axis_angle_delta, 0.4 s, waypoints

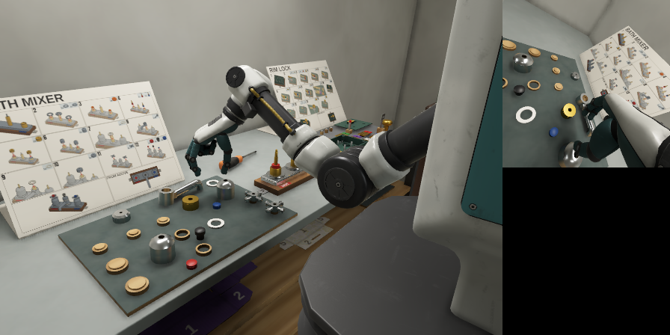R 595 -154 94, 0 0 -100, 68 74 0, 48, tips 15 16 124, 24 79 126, 6 78 125, -10 40 66, -21 39 60. Base. Camera 6 358 434, 61 -69 -39, -74 -67 2

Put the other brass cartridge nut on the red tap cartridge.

position: 0.9 5.6 -2.7; rotation: -0.01 0.02 1.00 20.3; gripper: 4.9; thumb: 0.0 -0.1 0.0; index: 0.0 0.0 0.0; middle: 0.0 0.0 0.0; ring: 0.0 0.0 0.0; little: 0.0 0.0 0.0
base: 0.0 0.0 0.0
